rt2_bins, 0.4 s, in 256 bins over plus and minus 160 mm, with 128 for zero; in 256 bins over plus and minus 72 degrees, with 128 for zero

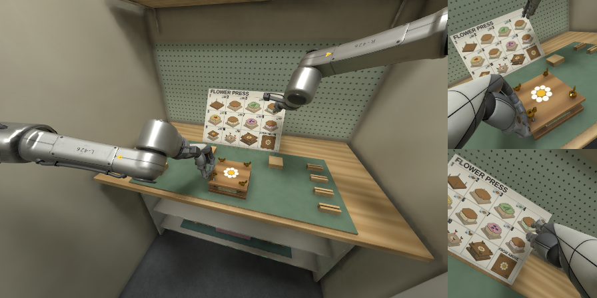R 731 -210 186, 22 5 -98, 94 -26 20, 37, tips 31 105 101, 28 155 104, 5 162 115, -19 156 106. L 535 55 87, -7 -27 -96, -94 34 -3, 0, tips 18 -43 121, 19 -57 123, 7 -48 68, -11 -47 60. Base. Head 1 34. Camera 141 1 455, 83 1 -56, 1 -100 0

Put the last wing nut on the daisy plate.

0 128 128 128 128 128 128 163 128 128 128 128 128 128 128 128 128 128 128 128 127 128 126 130 126 128 255 128 128 128 128 128 128 128 128 128 128 128 128 128 128 128 128 128
